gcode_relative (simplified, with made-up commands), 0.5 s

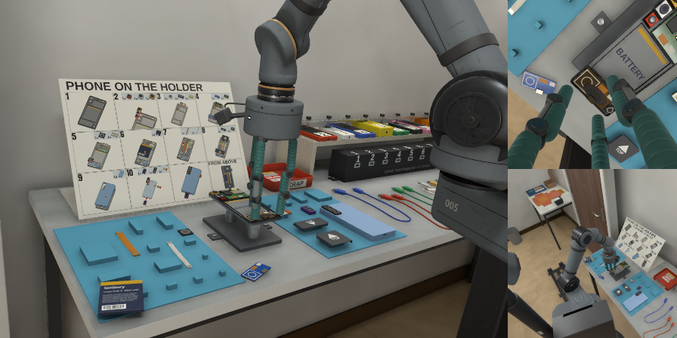R 359 -260 84, 0 0 -100, 26 -96 0, 49. Base. Camera 647 439 390, -34 -89 -30, -94 32 10

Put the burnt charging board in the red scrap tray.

G91 G1 X1.4 Y0.9 Z-11.2 A0.1 B0.0 C-0.2 S49.2
